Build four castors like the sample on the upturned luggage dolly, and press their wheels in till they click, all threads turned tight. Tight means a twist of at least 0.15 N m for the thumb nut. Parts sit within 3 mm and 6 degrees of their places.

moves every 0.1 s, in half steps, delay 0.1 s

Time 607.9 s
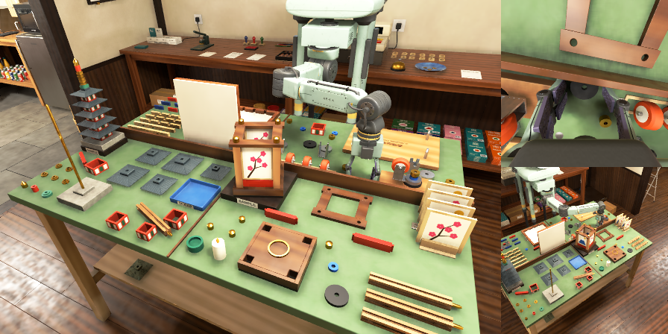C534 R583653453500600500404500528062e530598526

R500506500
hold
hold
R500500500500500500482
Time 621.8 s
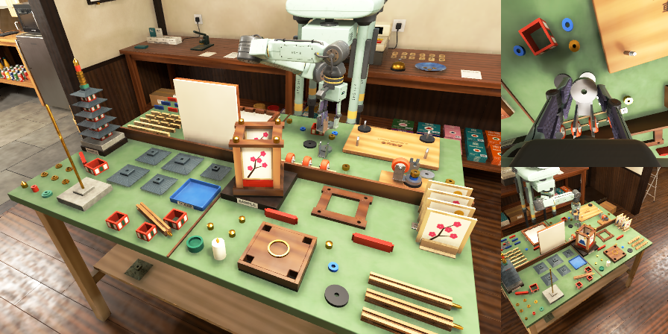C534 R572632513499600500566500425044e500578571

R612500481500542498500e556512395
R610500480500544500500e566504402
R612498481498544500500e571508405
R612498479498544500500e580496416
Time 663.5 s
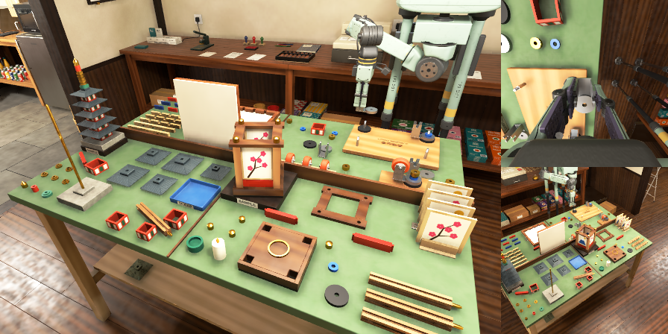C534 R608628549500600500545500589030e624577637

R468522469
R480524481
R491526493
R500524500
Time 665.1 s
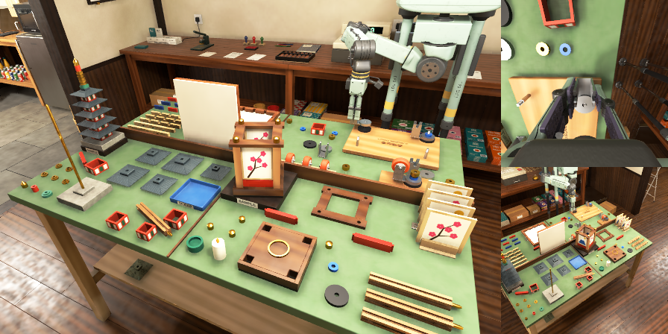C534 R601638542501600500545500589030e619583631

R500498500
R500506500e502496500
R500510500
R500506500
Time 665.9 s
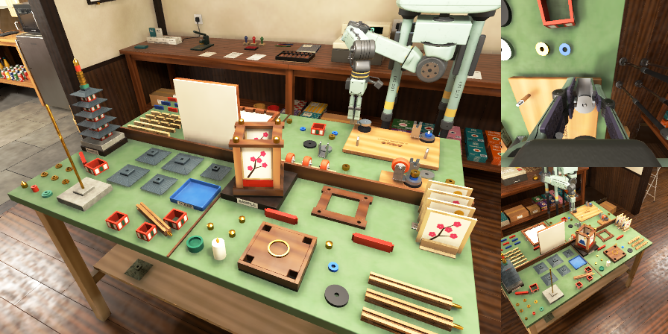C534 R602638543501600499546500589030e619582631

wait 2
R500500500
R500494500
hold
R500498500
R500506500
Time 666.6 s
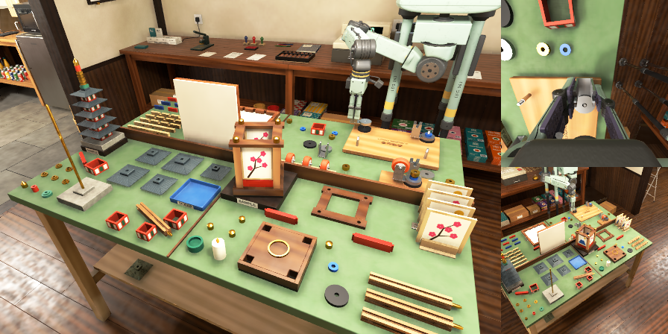C534 R602638543500600500546500589030e619582631

R500510500
hold
hold
hold
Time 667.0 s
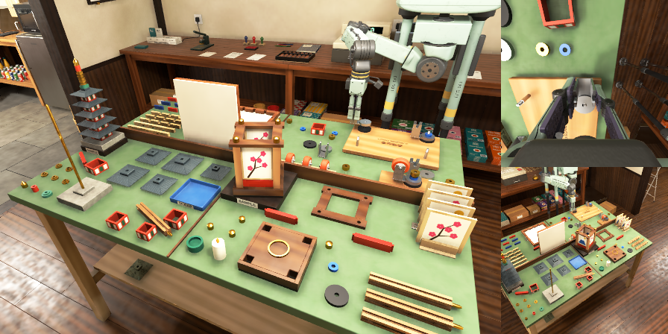C534 R601638543501600500546500589030e619582631

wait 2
R502500500
R502494500
hold
R500498500
R500506500
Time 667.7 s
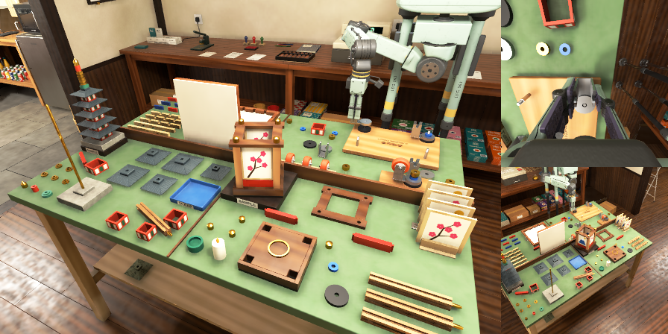C534 R602638543500600500546500589030e619582631

R500510500
hold
R500506500
hold
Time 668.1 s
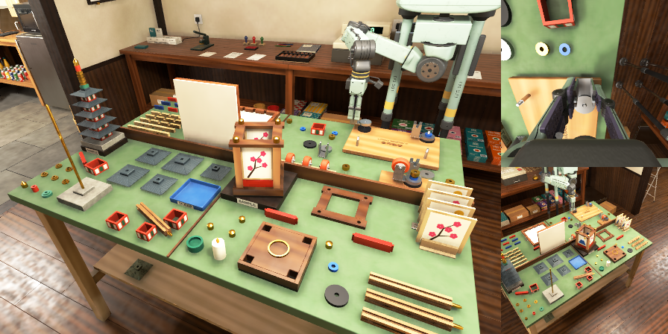C534 R602638543501600499546500589030e619582631

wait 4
R500500500
R500496500
hold
hold
R500504500
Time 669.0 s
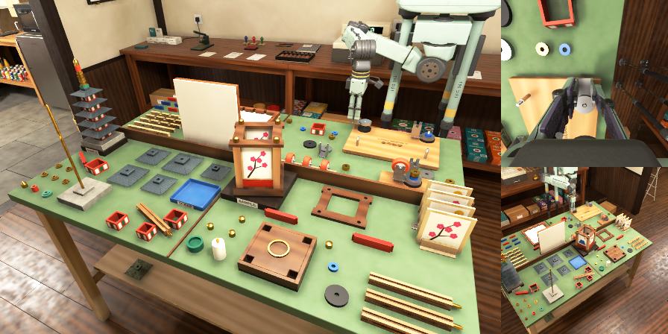C534 R602638543500600500546500589030e619582631

R500508500
R500508500
hold
hold
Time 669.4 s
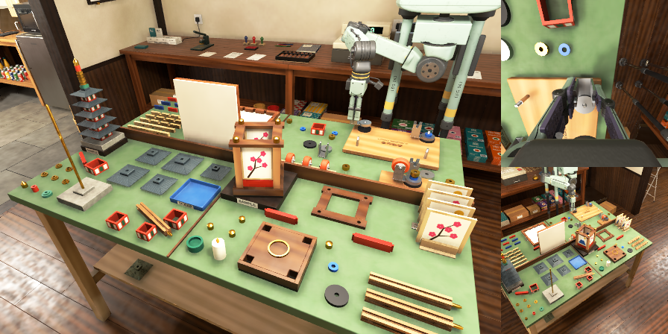C534 R602639543500600500546500589030e619583631

hold
R500508500
R500516500
R500518500
R500514500
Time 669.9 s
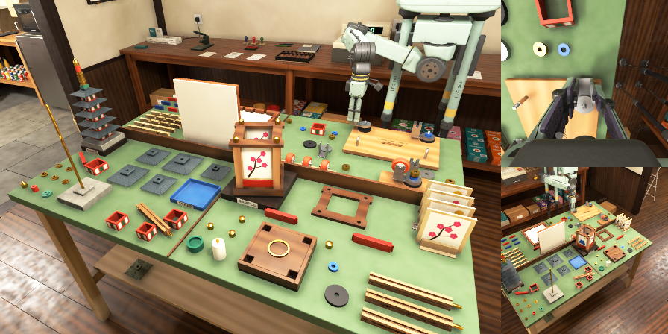C534 R602641543500600500546500589030e619584631

Re502494500
hold
R500500500
hold
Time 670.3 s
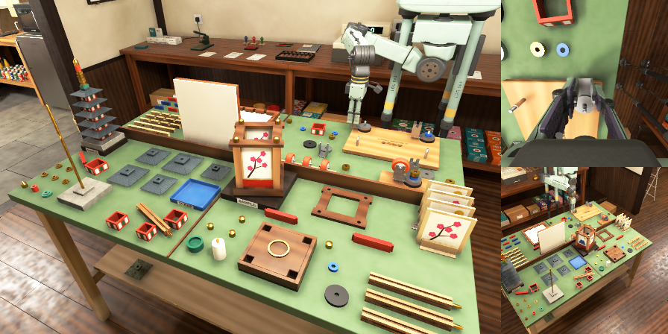C534 R602643543500600500546500589030e619583631

R500500500500500500532
hold
hold
hold
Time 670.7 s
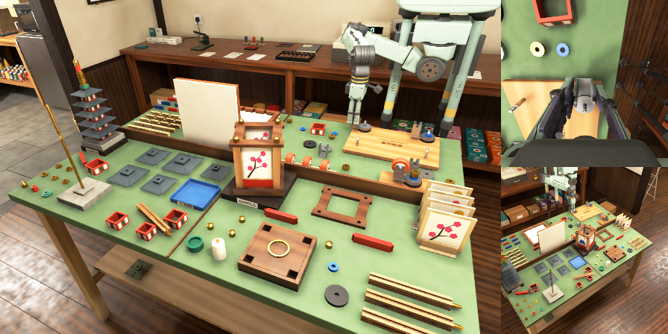C534 R602643543500600500546500589039e619583631

hold
hold
hold
hold
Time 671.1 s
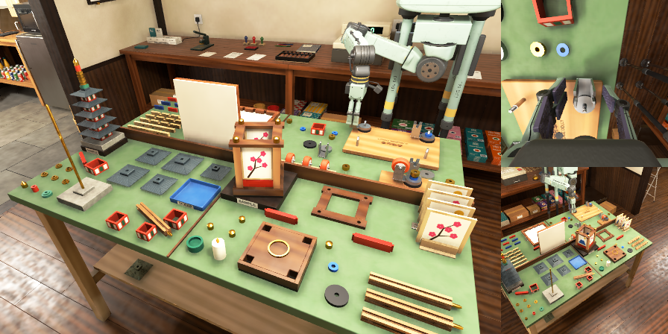C534 R602643543500600500546500589062e619583631

R500498500
R500482500
R500462500
R498442500
R494430499
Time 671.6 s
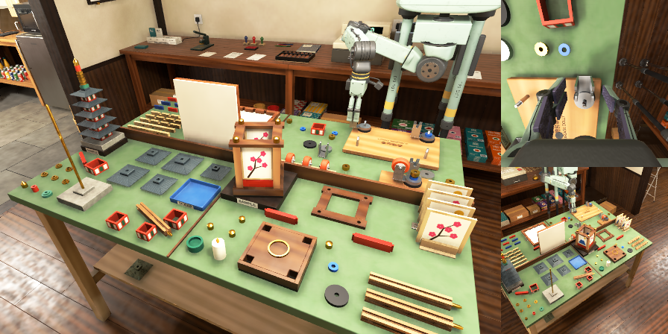C534 R602638543500600500546500589062e619582631

R478438497
R458460494500498500500
R435492491e487500474
R423518490500498500500e482512471
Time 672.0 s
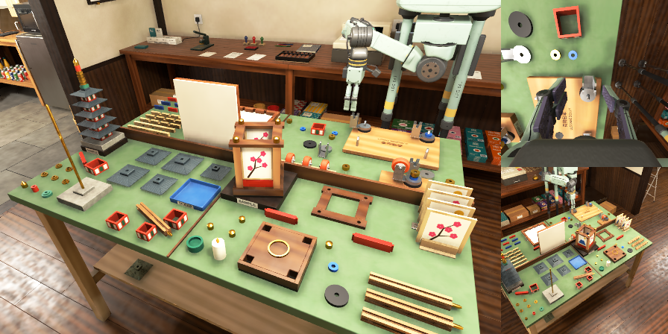C534 R597627542500600500545500589062e619578629

R431542491500498500500e479524475
R450558493e482530485
R474554497500498502500
R490540499
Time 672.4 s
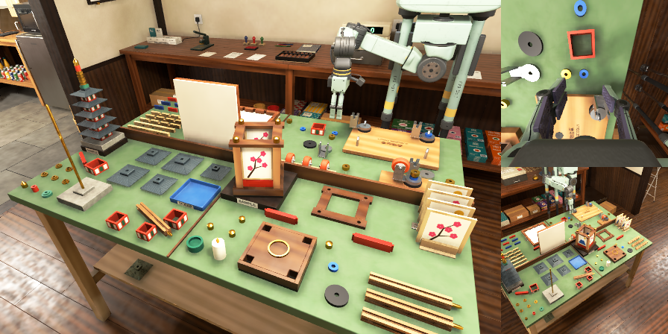C534 R583636540501600500544500590062e616582624

R498520500
R500508500
hold
hold
hold
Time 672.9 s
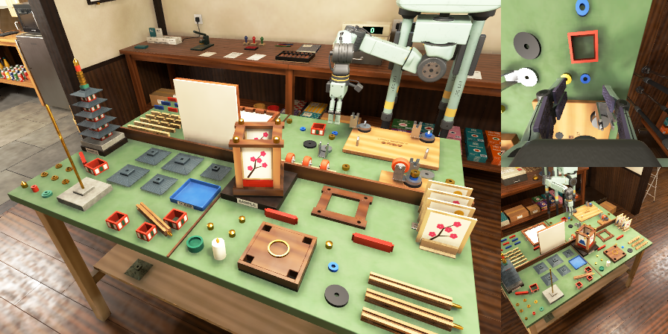C534 R582639540500600500543500590062e615585624

R502500500500500500472
hold
R500500500
hold
hold
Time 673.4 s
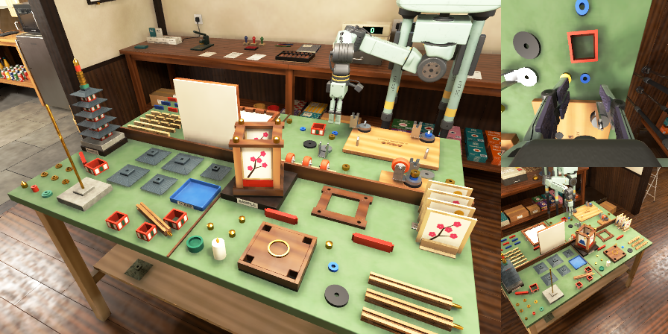C534 R582639540500600500543500590053e615585624

hold
hold
hold
R502512500
R502534500
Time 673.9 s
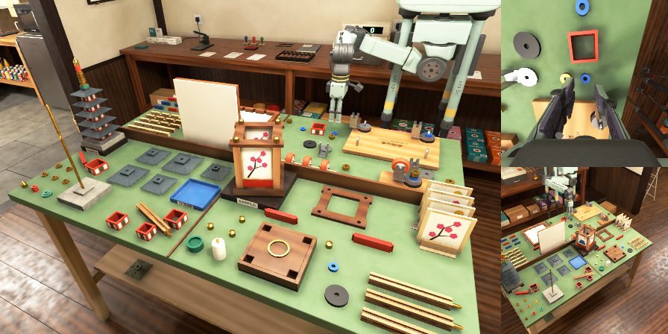C534 R582640540500600500543500590034e615585624

R502554500
R500564500e496522503
R500558500e496520501
R502542500
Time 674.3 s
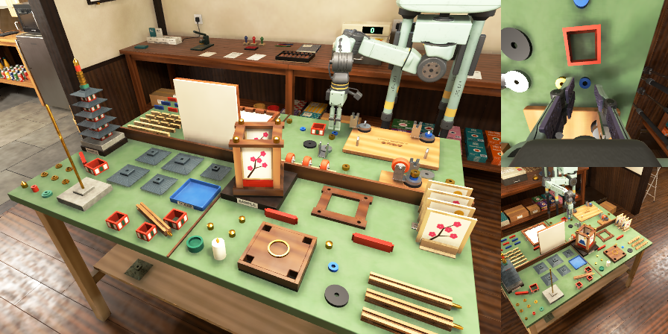C534 R583649540500600500543500590034e614590625

R502524500
hold
R500502500
hold
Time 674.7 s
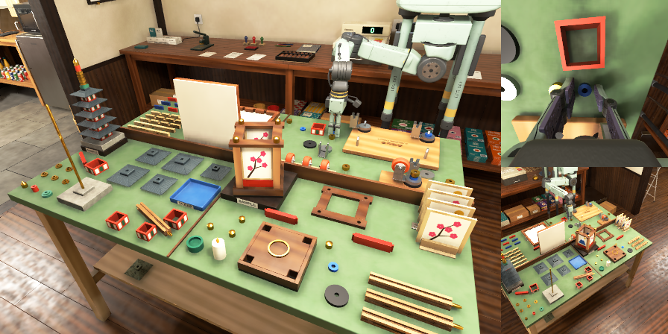C534 R583655540500600500543500590034e613592625

hold
R500500500500500500482
hold
hold
hold
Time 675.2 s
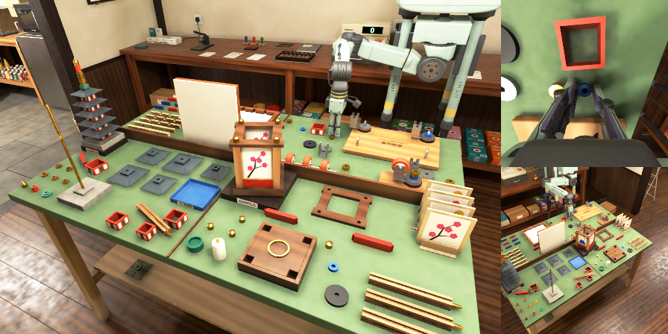C534 R583655540500600500543500590023e613592625

hold
hold
R500500500500500500492
hold
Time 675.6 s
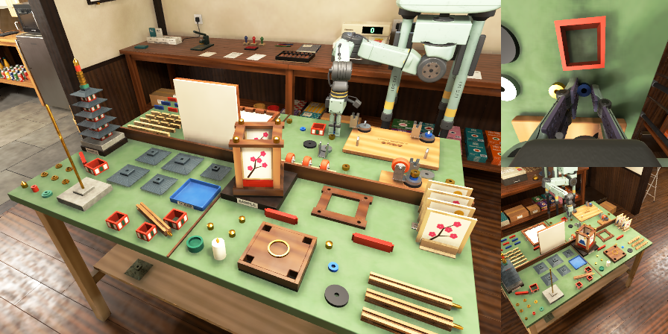C534 R583655540500600500543500590022e613592625

R500488500
R500470500
R500446500
R498424500
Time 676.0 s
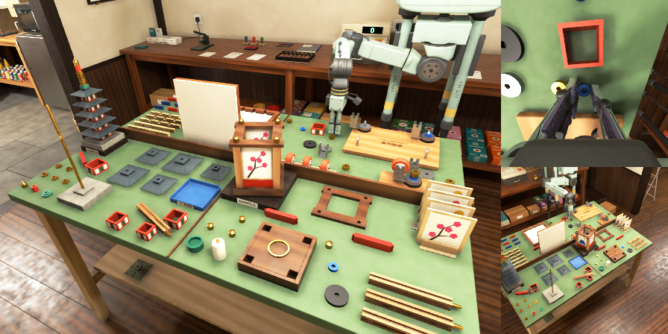C534 R583651540500600500543500590021e613591625

R504410501e511452491
R512406498502500500500
R529418496
R549438494
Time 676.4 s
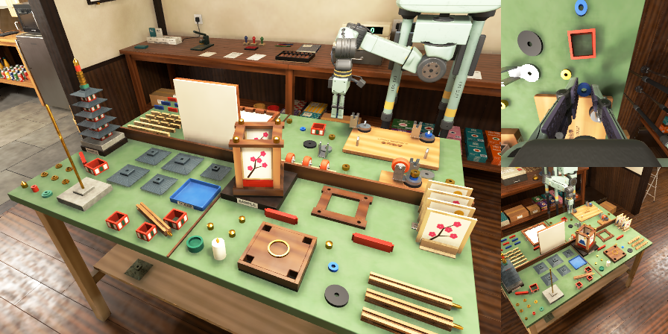C534 R584633540500600500544500590021e616583624

R572460493e517470510
R586482491500502498500e517474512
R588500492
R580514492500502498500
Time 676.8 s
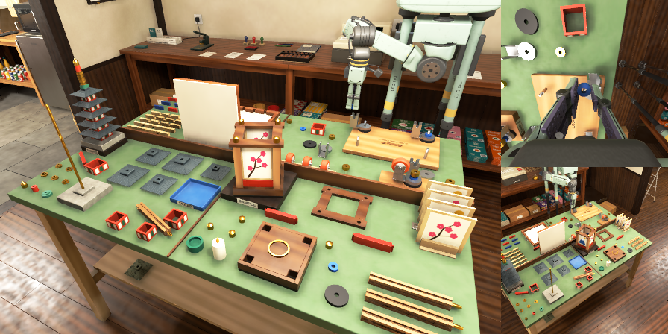C534 R597626539499600500544500590021e619576626

R557524496e489528505
R533530496e482544502
R512526498
R502514500
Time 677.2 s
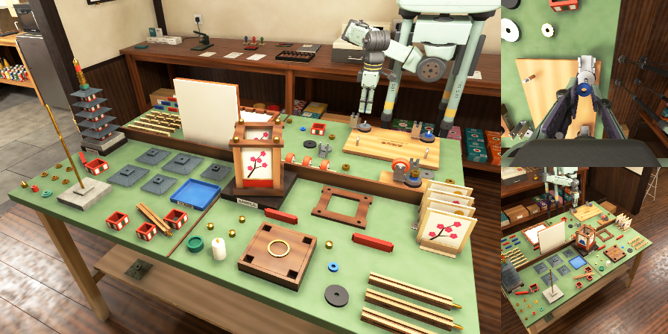C534 R610631537500600500545500589021e618580627

R500504500
hold
hold
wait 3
R508516501
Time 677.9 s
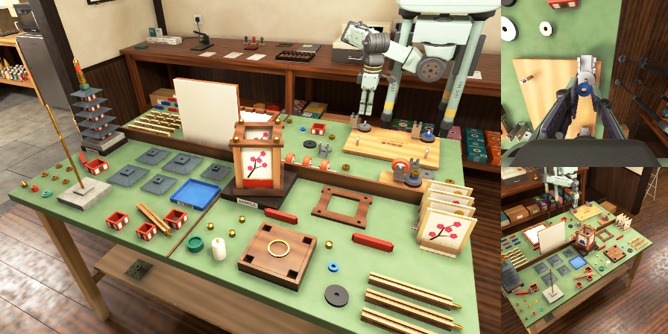C534 R610632537500600500545500589021e617582627

R512534502
R510538501
R504532501
R502524500
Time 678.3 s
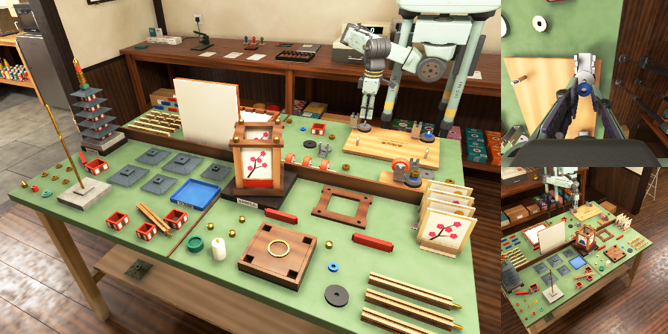C534 R612637538500600501545499590021e616584627

R500522500
R500522500
R500522500
R500520500
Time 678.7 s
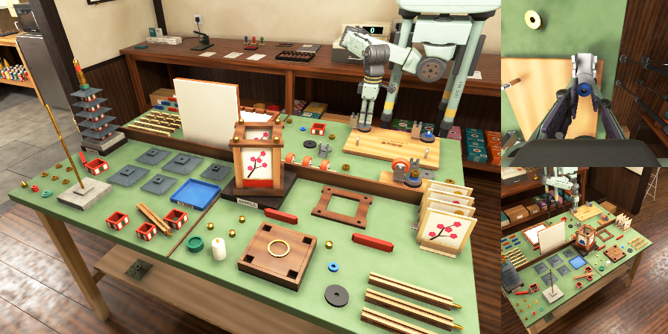C534 R612642538500600501545499589021e616587628

R500518500
R500512500
R500506500500502500500
hold
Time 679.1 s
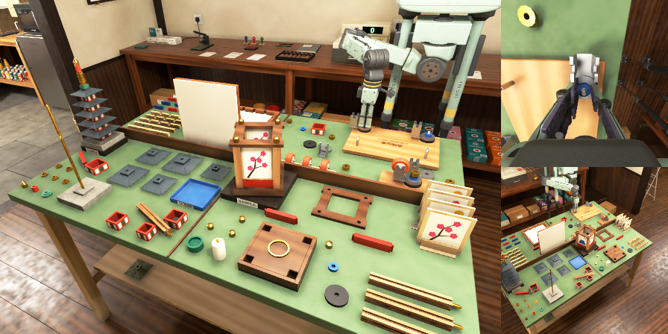C534 R612646538500600501545499590021e615588628

hold
R500500500500500500540
hold
hold
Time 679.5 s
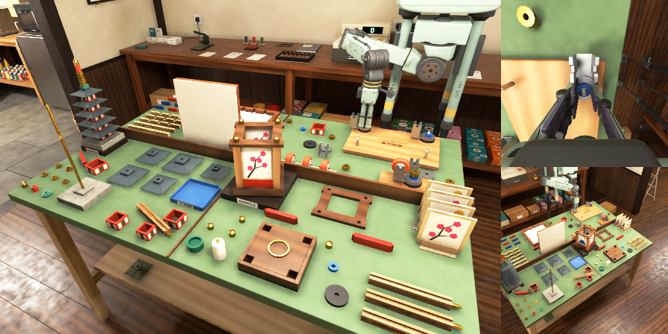C534 R612646538500600500545500589021e615588628

hold
hold
hold
hold
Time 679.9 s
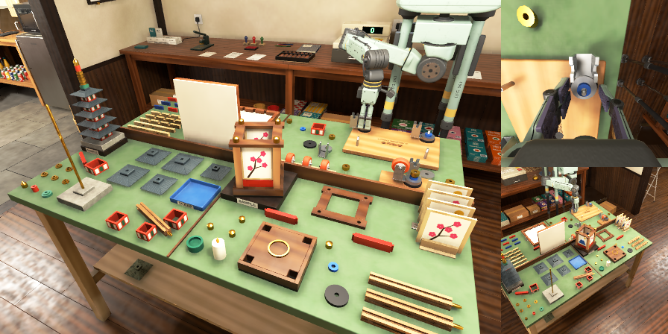C534 R612646538500600500545500589050e615588628

hold
R500496500
R500478500e504484501
R498456500500498500500e508472499
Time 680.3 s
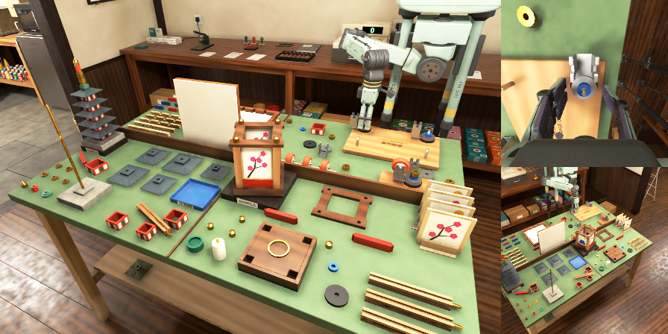C534 R612646538500600500545500589061e615588628

R492428499500494500500
R484414500500486500500
R466426499500468500500
R445454501500450500500
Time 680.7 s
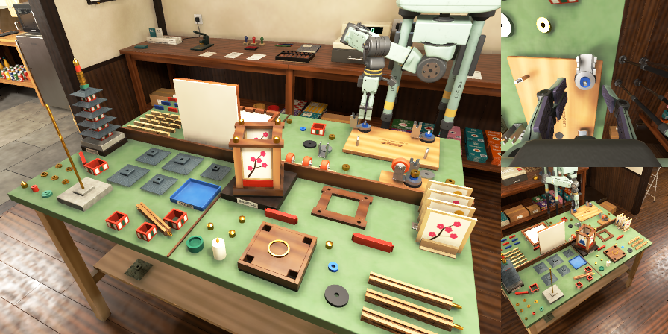C534 R610632538500600500541500591061e617583627

R427482502500436500500e487522490
R418496507500428500500e485526488
R418504511500424500500e493508491
R420508513500422502500e497502494
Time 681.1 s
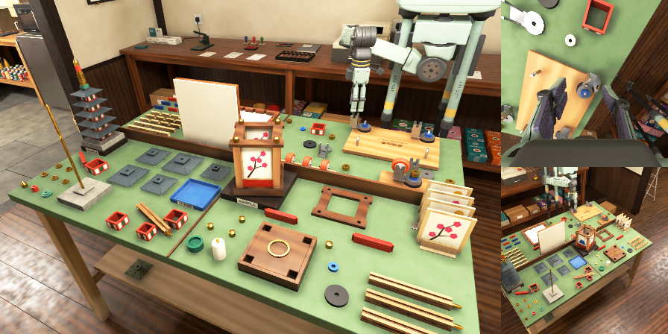C534 R599626538500600500507500600061e615586624

R421508518500422502500e495510493
R421508520500422502500e493516493
R424510524500424502500e499498496
R426508528500420502500e500498498
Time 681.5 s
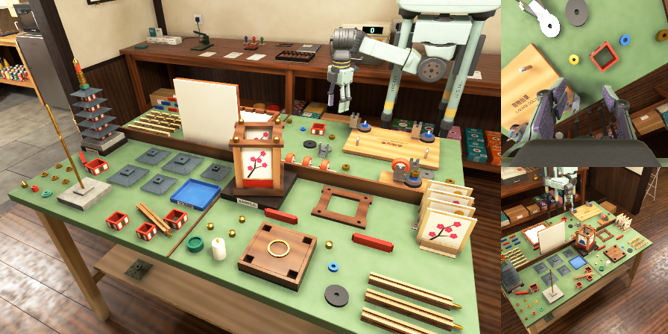C534 R582627541501600500453501588061e613588623

R429506533500422502500e496510497
R429510537500420502500e493520495
R430510539500420502500e494518497
R432508541500422502500e495514495
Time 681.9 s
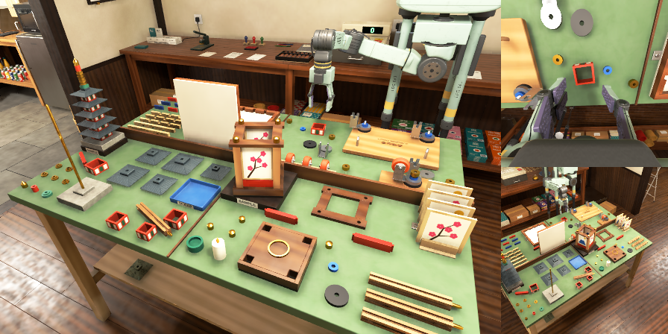C534 R565629548501600500410501543061e613590622

R433508548500422502500e496510497
R437508550500424502500
R436508556500422502500
R440508555500424502500
